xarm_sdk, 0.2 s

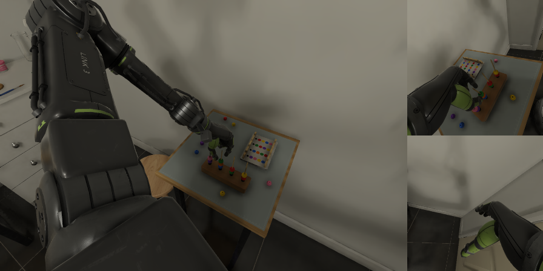R 465 -265 395, 0 0 -100, 100 0 0, 96, tips 15 -12 123, 21 106 124, 4 106 125, -13 107 122, -28 104 102. L 379 352 113, -4 -15 -99, -97 25 0, 12, tips 15 -27 124, 16 -65 125, 6 -44 67, -10 -42 59, -22 -41 53. Base. Head 51 46. Camera 73 64 634, 43 55 -72, 78 -62 0
right.set_servo_cartesian([465.0, -265.2, 394.6, -179.9, 0.0, 90.0])
right.set_gripper_position(850)
right.move_thumb(14.9, -12.0, 123.1)
right.move_index(21.1, 105.6, 124.2)
right.move_middle(4.0, 106.3, 125.3)
right.move_ring(-12.5, 106.7, 121.6)
right.move_little(-28.1, 104.4, 102.2)
left.set_servo_cartesian([378.7, 351.7, 113.3, 179.7, -9.2, -104.3])
left.set_gripper_position(108)
left.move_thumb(15.1, -27.3, 124.4)
left.move_index(15.6, -65.2, 125.2)
left.move_middle(6.5, -43.9, 66.7)
left.move_ring(-10.4, -41.8, 59.0)
left.move_little(-21.8, -40.9, 53.4)
base.move(0.0, 0.0, 0.0)
head.move(51.4, 45.7)

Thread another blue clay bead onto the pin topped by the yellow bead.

right.set_servo_cartesian([465.0, -265.4, 394.5, -179.9, -0.1, 90.0])
left.set_servo_cartesian([378.7, 354.2, 148.1, 179.7, -9.2, -103.8])
left.set_gripper_position(218)
left.move_thumb(15.1, -18.9, 124.3)
left.move_index(15.7, -73.7, 125.1)
left.move_middle(6.5, -43.9, 71.7)
left.move_ring(-10.4, -41.8, 60.8)
left.move_little(-20.6, -38.9, 56.2)
base.move(-0.1, 0.0, 0.0)
head.move(51.3, 45.7)
